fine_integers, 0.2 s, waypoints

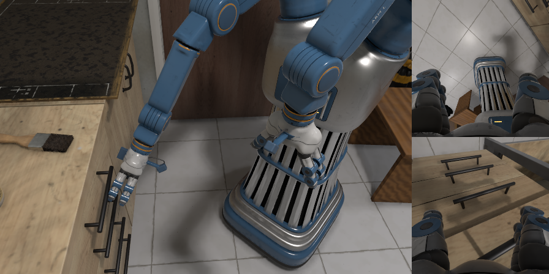R 689 -250 -10, 60 -6 -80, 65 62 45, 115, tips 0 -72 116, 15 70 117, -18 69 118. L 503 116 221, 0 0 -100, 0 -100 0, 115, tips 0 72 116, 15 -71 117, -15 -71 117. Camera 946 267 712, -54 -46 -70, -65 76 1
68948,-25025,-959,11212,22553,3064,11460,0,-7179,11563,1524,7047,11742,-1763,6880,11784,50333,11566,22095,31412,-5,-8,11460,0,7197,11557,1521,-7066,11729,-1519,-7065,11729

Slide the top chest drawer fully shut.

69780,-25793,-914,11278,22479,3132,11460,0,-7162,11576,1526,7043,11744,-1972,6987,11780,50320,11555,22099,31416,-5,-2,11460,0,7197,11557,1521,-7065,11729,-1519,-7065,11729
